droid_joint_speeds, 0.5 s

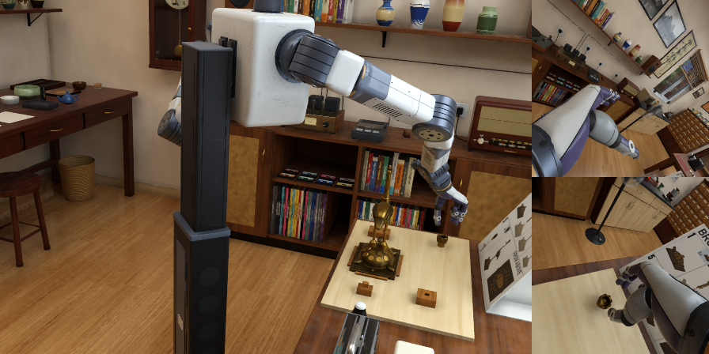R joints 69 16 -117 57 39 -37 88, 670 -124 103, 0 0 -100, 100 -7 0, 48, tips 15 15 124, 24 78 126, 6 78 125, -10 40 66, -22 39 60. L joints -29 12 86 131 102 -67 43, 265 492 533, 79 -59 -14, -60 -80 -4, 96, tips 15 12 123, 21 -106 124, 4 -106 125, -13 -107 122, -28 -104 102. Torso joints 885. Base. Camera -566 -1277 782, 42 84 -34, 90 -43 6

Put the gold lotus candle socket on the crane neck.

[-0.03, -0.03, 0.00, -0.07, 0.01, 0.03, -0.02, 0.50, 0.000, 0.000, 0.000, 0.000, 0.000, 0.000, 0.000, 0.000, 0.000, 0.000, 0.000, 0.000, 0.000, 0.000, 0.000, 0.00, 0.00, 0.00, 0.00, 0.00, 0.00, 0.00, 0.00, 0.000, 0.000, 0.000, 0.000, 0.000, 0.000, 0.000, 0.000, 0.000, 0.000, 0.000, 0.000, 0.000, 0.000, 0.000, 0.000, 0.000, 0.000, 0.000]
